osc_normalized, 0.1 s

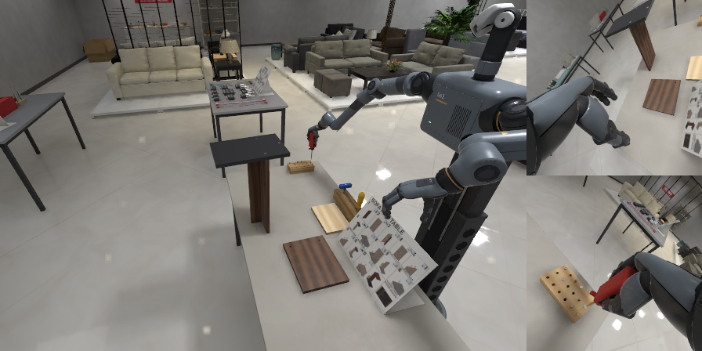R 357 -787 952, 1 0 -100, 36 -93 1, 35, tips 17 19 123, 26 71 125, 6 71 125, -14 63 121. L 489 337 1291, -1 0 -100, -82 57 1, 72, tips 16 -2 124, 28 -91 125, 6 -91 125, -17 -91 121. Base. Camera 969 829 1799, -13 -82 -56, -99 17 -1

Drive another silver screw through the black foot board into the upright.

[0.001, 0.000, -0.017, 0.000, 0.000, 0.000, 0.57, 0.000, 0.000, 0.000, 0.000, 0.000, 0.000, 0.000, 0.000, 0.000, 0.000, 0.000, 0.000, 0.000, 0.000, 0.000, 0.000, 0.000, 0.000, -0.51, 0.000, 0.000, 0.000, 0.000, 0.000, 0.000, 0.000, 0.000, 0.000, 0.000, 0.000, 0.000, 0.000, 0.000, 0.000]
